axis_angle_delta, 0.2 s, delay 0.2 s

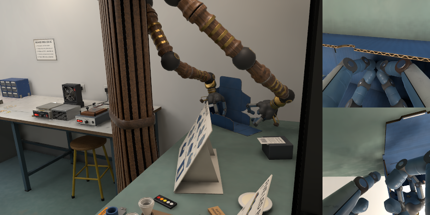R 636 -165 46, -18 73 -66, -62 44 65, 15, tips 0 0 179, 34 0 132, 0 35 132, -34 0 133. L 498 14 24, 6 -33 -94, -82 53 -24, 8, tips 0 13 178, 15 0 178, 0 -15 179, -14 0 179. Base. Camera -517 -1513 629, 35 90 -27, 92 -38 -5

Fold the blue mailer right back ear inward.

right position: -1.6 1.4 0.3; rotation: 0.25 0.32 -0.92 6.1; gripper: 1.5; index: 0.0 0.0 0.0; middle: 0.0 0.0 0.0; ring: 0.0 0.0 0.1
left position: 0.0 0.0 -1.1; rotation: -0.57 -0.81 -0.12 0.1; gripper: 1.5; thumb: 0.0 0.8 0.3; index: 0.0 0.0 0.0; middle: 0.0 0.0 0.0; ring: -0.3 0.2 0.2
base: 0.0 0.0 0.0
